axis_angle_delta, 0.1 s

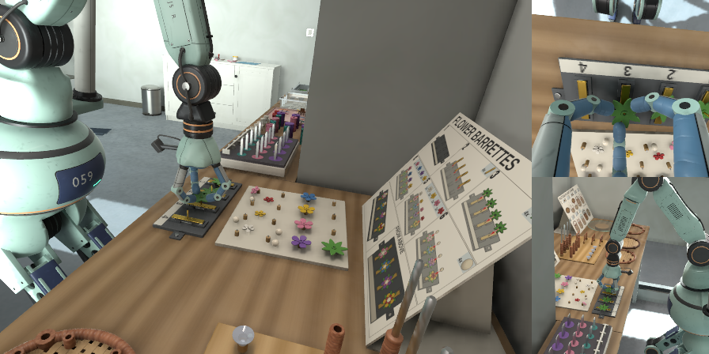R 351 -4 34, 1 0 -100, 42 91 0, 29, tips 0 -18 132, 22 11 133, -22 11 133. Base. Camera 626 -591 383, -19 89 -41, 97 25 8

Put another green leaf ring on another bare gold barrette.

position: 0.0 0.0 -0.9; rotation: 0.00 0.05 -1.00 0.5; gripper: 1.4; thumb: 0.0 0.2 -0.1; index: -0.7 -0.1 -0.3; middle: 0.7 -0.2 -0.3
